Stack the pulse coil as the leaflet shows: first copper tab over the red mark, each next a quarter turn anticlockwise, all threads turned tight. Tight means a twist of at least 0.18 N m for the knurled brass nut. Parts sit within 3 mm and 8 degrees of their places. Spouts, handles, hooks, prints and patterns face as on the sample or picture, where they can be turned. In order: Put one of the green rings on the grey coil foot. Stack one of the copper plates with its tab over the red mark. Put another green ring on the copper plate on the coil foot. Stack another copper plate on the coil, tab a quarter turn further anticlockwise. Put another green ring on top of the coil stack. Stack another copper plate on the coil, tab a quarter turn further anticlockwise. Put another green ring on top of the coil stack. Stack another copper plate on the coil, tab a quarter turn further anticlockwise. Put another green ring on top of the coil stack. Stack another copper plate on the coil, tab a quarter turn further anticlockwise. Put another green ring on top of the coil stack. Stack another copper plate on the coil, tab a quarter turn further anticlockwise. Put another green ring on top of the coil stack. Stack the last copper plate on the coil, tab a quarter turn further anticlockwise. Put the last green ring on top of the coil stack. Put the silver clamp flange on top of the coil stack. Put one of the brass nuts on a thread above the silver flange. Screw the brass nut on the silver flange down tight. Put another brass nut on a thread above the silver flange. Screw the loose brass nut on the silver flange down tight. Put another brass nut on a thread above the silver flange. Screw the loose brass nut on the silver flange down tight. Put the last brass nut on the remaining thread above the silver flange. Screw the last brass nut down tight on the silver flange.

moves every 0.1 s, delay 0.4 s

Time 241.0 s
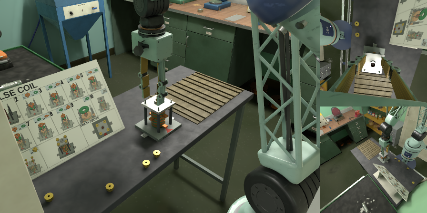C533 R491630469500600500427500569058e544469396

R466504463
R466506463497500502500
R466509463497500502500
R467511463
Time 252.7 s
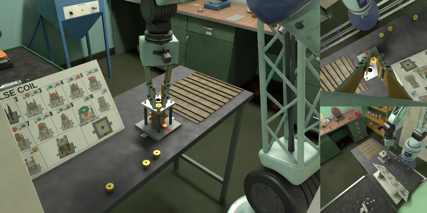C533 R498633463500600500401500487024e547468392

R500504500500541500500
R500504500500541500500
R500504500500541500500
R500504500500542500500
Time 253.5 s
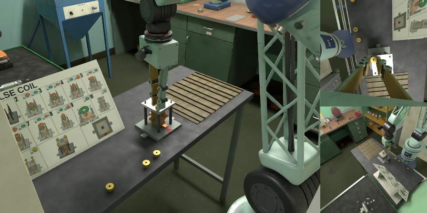C533 R498633463500600500453500588024e547468392

R500504500500541500500
R500504500500541500500
R500504500500541500500
R500504500500542500500
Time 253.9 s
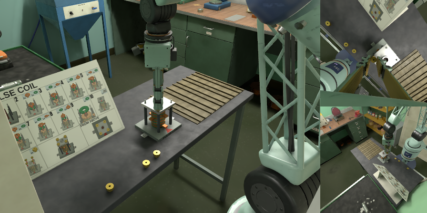C533 R498633463500600500513500599024e547468392

R500504500500542500500
R500504500500541500500
R500504500500541500500
R500504500500541500500
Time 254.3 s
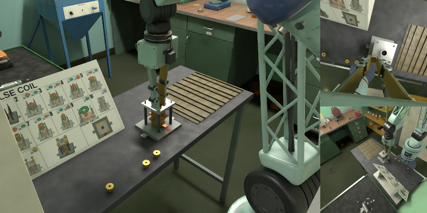C533 R498633463500600500568500574024e547468392

R500504500500541500500
R500504500500541500500
R500504500500541501500
R500504500500542500500
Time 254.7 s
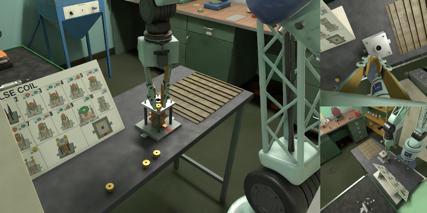C533 R498633463500600500598500521024e547468392

R500504500500541500500
R500503500500541500500
R500503500500541500500
R500503500500541500500
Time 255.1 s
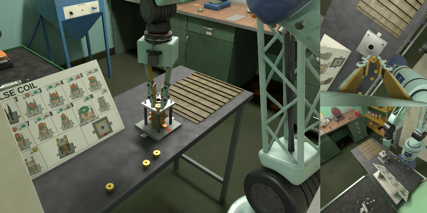C533 R498633463500600500592500461024e547468392

R500503500500541500500
R500503500500542500500
R500503500500542500500
R500503500500541500500
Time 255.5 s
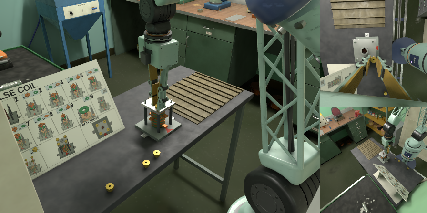C533 R498633463500600500553500415024e547468393

R500503500500541500500
R500503500500540500500
R500502500500532500500
R500501500501522500500
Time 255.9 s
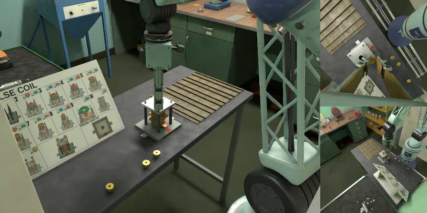C533 R498633463500600500494500400024e547468393

R500500500501512500500
hold
hold
R500500500500500500510
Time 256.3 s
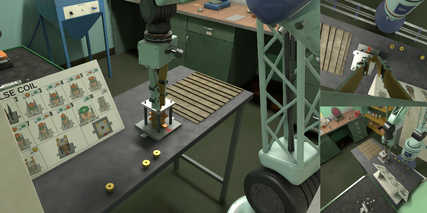C533 R498633463500600500442500418024e547468393

hold
hold
hold
R500500500500498500500
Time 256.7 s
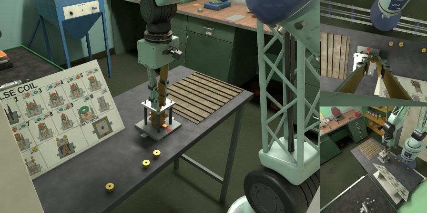C533 R498633463500600500434500425024e547468392

R500500500500492500500
R500500500500484500500
R500500500500473500500
R500500500500464500500
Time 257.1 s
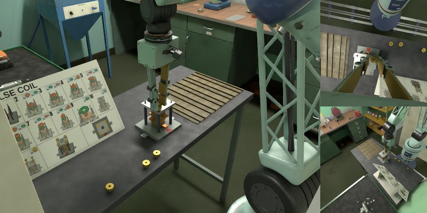C533 R498633463500600500434500425034e547468392

R500500500500460500500
R500500500500459500500
R500500500500459500500
R500500500500459500500
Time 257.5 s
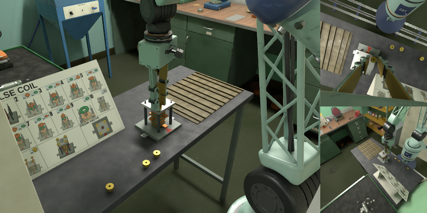C533 R498633463500600500454500411034e547468392

R500500500500460500500
R500500500500460500500
R500500500500459500500
R500500500500459500500
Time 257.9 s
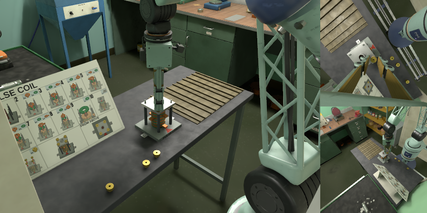C533 R498633463500600500513500401034e547468392

R500500500500460500500
R500501500500460500500
R500501500500459500500
R500500500500459500500
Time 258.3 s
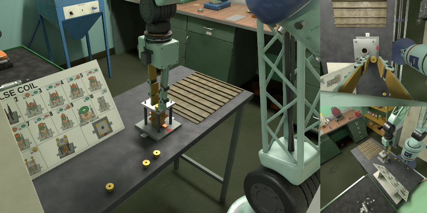C533 R498633463500600500568500426034e547468392

R500499500500460500500
R500500500500460500500
R500500500500459500500
R500500500500459500500
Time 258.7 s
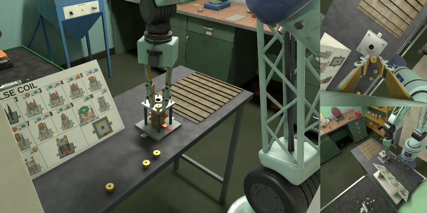C533 R498633463500600500598500479034e547468392

R500500500500459500500
R500500500500460500500
R500500500500460500500
R500500500500459500500
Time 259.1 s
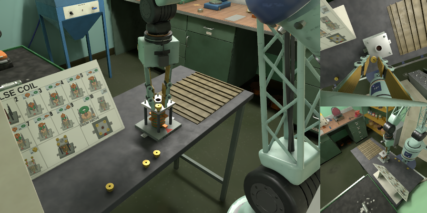C533 R498633463500600500592500539034e547468392

R500500500500459500500
R500500500500460500500
R500500500500460500500
R500500500500459500500
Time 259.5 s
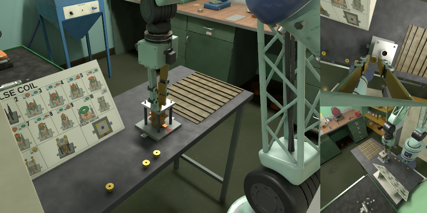C533 R498633463500600500553500585034e547468392

R500500500500459500500
R500500501500460500500
R500500500500460500500
R500500500500459500500
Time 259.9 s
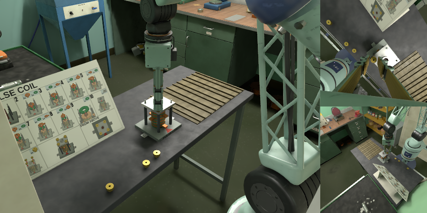C533 R498633463500600500495500600034e547468392

R500500500500459500500
R500500500500459500500
R500500500500460500500
R500500500500460500500
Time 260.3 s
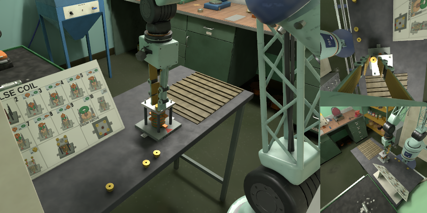C533 R498633463500600500438500579034e547468393

R500500500500459500500
R500500500500461500500
R500500500500469500500
R500500500500478500500
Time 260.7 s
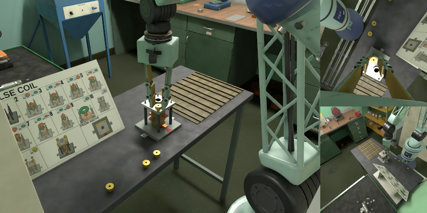C533 R498633463500600500404500529034e547468393

R500500500500489501500
hold
R501500500500500500500
R500500500
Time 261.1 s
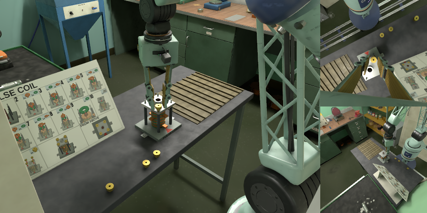C533 R498633463501600500403500474034e547468393

hold
R500500500500500500487
hold
hold
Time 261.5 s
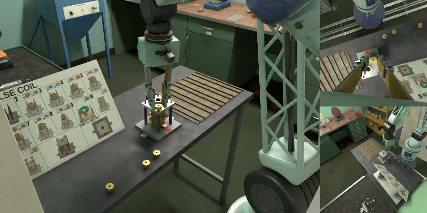C533 R498633463500600500407500464034e547468392

hold
hold
R500500500500500500494
R500501500500502500500
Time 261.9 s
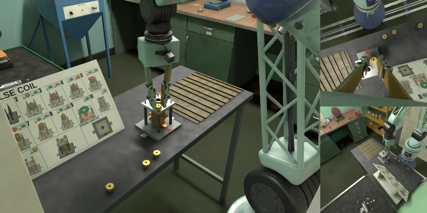C533 R498633463500600500407500464025e547468392

R500502500500508500500
R500504500500516500500
R500504500500527500500
R500504500500536500500
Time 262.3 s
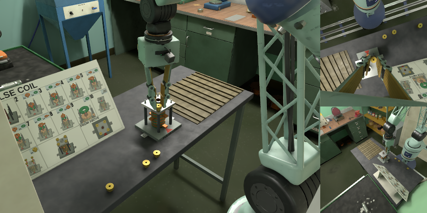C533 R498633463500600500407500464024e547468392

R500504500500541500500
R500504500500541500500
R500504500500541500500
R500504500500541500500
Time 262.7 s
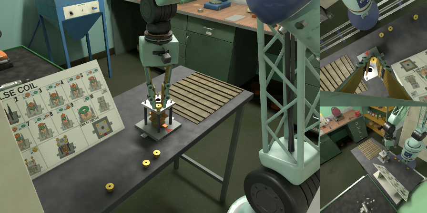C533 R498633463500600500401500487024e547468392

R500504500500542500500
R500504500500542500500
R500504500500541500500
R500504500500541500500
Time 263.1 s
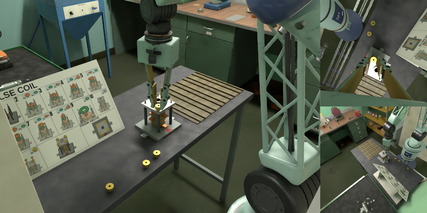C533 R498633463500600500411500546024e547468392

R500504500500541500500
R500504500500541500500
R500504500500541500500
R500504500500541500500
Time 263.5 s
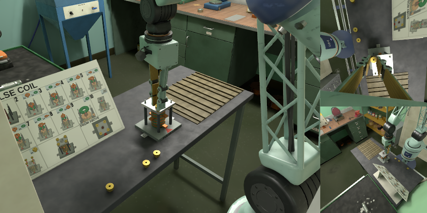C533 R498633463500600500454500589024e547468392

R500504500500541500500
R500504500500542500500
R500504500500542500500
R500504500500541500500
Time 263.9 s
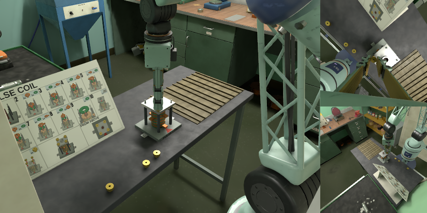C533 R498633463500600500513500599024e547468392

R500503500500541500500
R500503500500541500500
R500503500500541500500
R500503500500542500500
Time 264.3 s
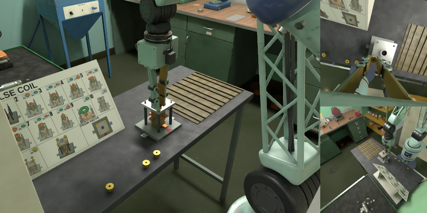C533 R498633463500600500568500573024e547468392

R500503500500542500500
R500503500500541500500
R500503500500541500500
R500503500500541500500
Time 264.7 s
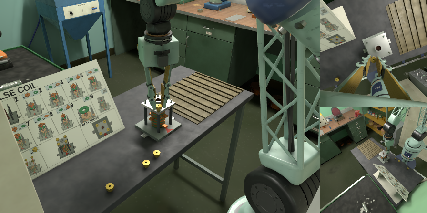C533 R498633463500600500598500522024e547468392

R500503500500541500500
R500503500500541500500
R500503500500542500500
R500503500500542500500
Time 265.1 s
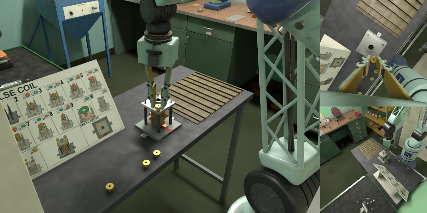C533 R498633463500600500592500461024e547468393

R500503500500541500500
R500503500500541500500
R500503500500541500500
R500503500500541500500
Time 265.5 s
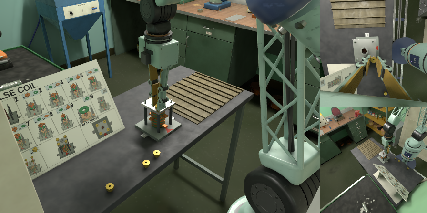C533 R498633463500600500553500415024e547468393

R500503500500541500500
R500503500500540500500
R500502500500532500500
R500500500500523500500
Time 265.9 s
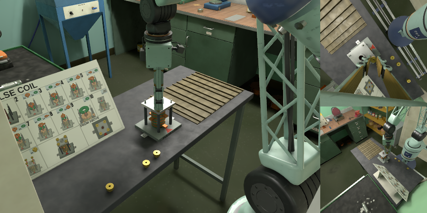C533 R498633463500600500495500400024e547468393

R500500500500512500500
hold
hold
R500500500500500500510
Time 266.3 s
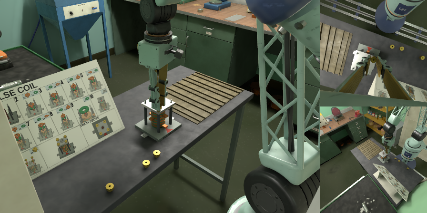C533 R498633463500600500443500418024e547468393

R500500500500500500509
hold
hold
R500500500500499500500
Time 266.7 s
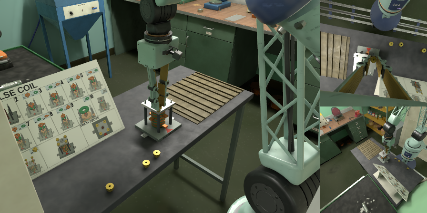C533 R498633463500600500434500425024e547468392

R500500500500493500500
R500500500500484500500
R500500500500472500500
R500500500500464500500
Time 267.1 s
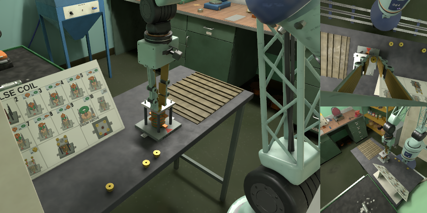C533 R498633463500600500435500424033e547468392

R500500500500460500500
R500500500500459500500
R500500500500459500500
R500500500500459500500
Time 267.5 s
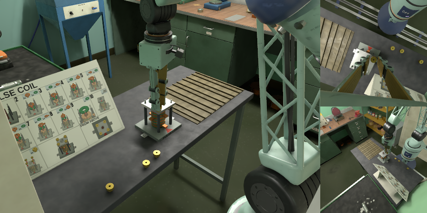C533 R498633463500600500461500408033e547468392

R500500500500460500500
R500500500500460500500
R500500500500459500500
R500501500500459500500
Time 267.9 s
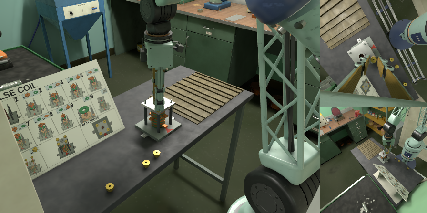C533 R498633463500600500521500402033e547468392

R500501500500460500500
R500500500500460500500
R500499500500459500500
R500500500500459500500
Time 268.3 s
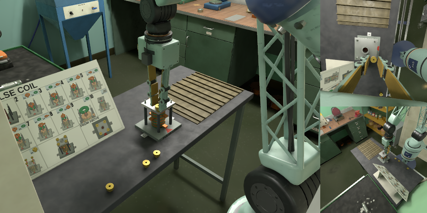C533 R498633463500600500573500432033e547468392

R500500500500460500500
R500500500500460500500
R500500500500459500500
R500500500500459500500
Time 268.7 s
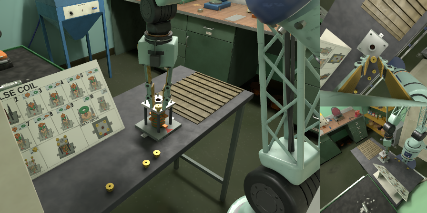C533 R498633463500600500599500486033e547468392

R500500500500459500500
R500500500500460500500
R500500500500460500500
R500500500500459500500
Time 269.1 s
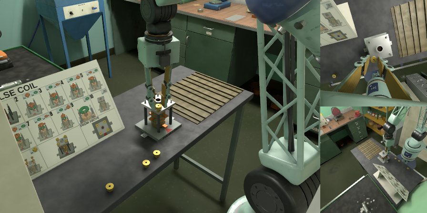C533 R498633463500600500589500546033e547468392

R500500500501459500500
R500500501501459500500
R500500500500460500500
R500500500500460500500
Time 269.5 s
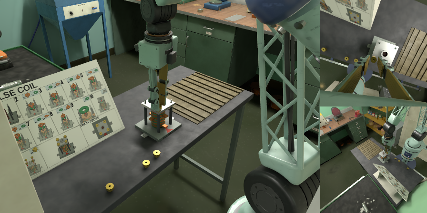C533 R498633463500600500547501588033e547468393

R500500500500459500500
R500500500500459500500
R500501500500460500500
R500500500500460500500
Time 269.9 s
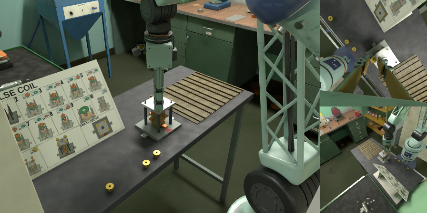C533 R498633463500600500487500599033e547468392

R500500500500459500500
R500500500500459500500
R500500500500460500500
R500500500500460500500
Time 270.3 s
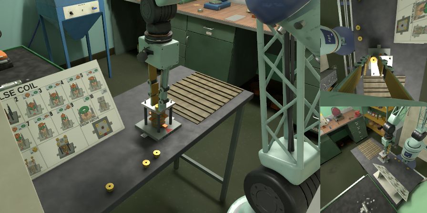C533 R498633463500600500433500574033e547468393

R500500500500459500500
R500500500500461500500
R500500500500469500500
R500500500500478500500
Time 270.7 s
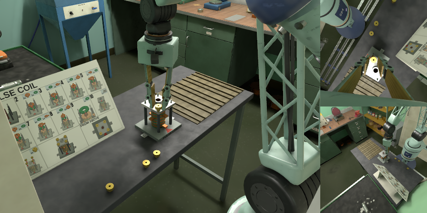C533 R498633463500600500402500522033e547468393

R500500500500489500500
hold
R500500500500500500500
hold
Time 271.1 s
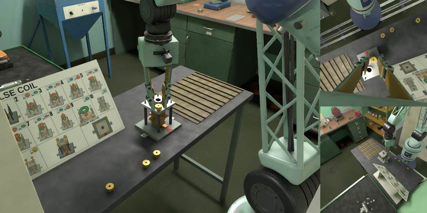C533 R498633463500600500405500470033e547468393

R500500500500500500488
hold
hold
hold
